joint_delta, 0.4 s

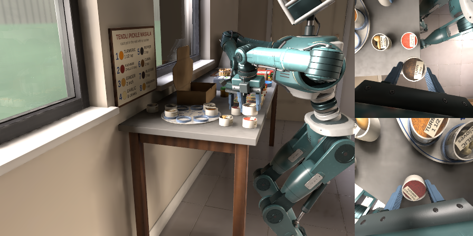R joints 104 19 -107 121 -84 73 53, 318 -24 31, 0 0 -100, 71 -70 0, 57. L joints 124 74 -115 133 -64 83 -64, 293 234 112, -13 -23 -97, -87 50 0, 57. Torso joints 321. Base. Camera 449 1401 431, 10 -95 -30, -99 -10 -3

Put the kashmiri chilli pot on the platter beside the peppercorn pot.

R542513526493558521497495 L497421485450513459504495 B500500500
